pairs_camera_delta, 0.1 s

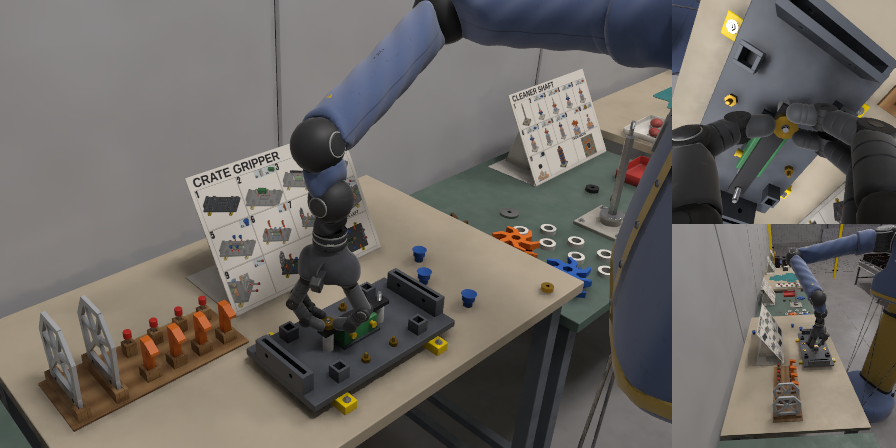R -14 187 1327, -2 86 50, -94 -19 29, 14, tips 0 -20 157, 15 12 159, -15 20 160. Base. Camera 919, 1 -86 -50

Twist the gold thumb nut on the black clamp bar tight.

position x=+1 y=-2 z=+2 rotation rx=-0.1 ry=+0.8 rz=+0.6 grip=-1 thumb thumb_x=+0 thumb_y=-1 thumb_z=+0 index index_x=+0 index_y=+1 index_z=+0 middle middle_x=+0 middle_y=+1 middle_z=+0 | base forward=+0 left=+0 turn_left=+0.0
